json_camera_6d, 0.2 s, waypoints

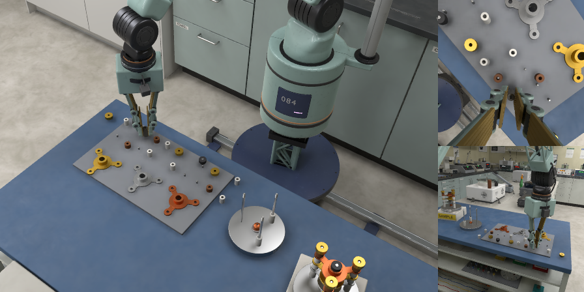R -217 -56 1466, -4 68 73, -99 8 -13, 14. Base. Camera 1939, 4 -69 -73
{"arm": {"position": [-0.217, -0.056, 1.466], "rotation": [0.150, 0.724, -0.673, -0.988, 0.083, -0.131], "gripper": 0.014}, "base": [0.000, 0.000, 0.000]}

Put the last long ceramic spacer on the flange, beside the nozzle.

{"arm": {"position": [-0.216, -0.062, 1.459], "rotation": [0.150, 0.724, -0.674, -0.988, 0.082, -0.131], "gripper": 0.000}, "base": [0.000, 0.000, 0.000]}
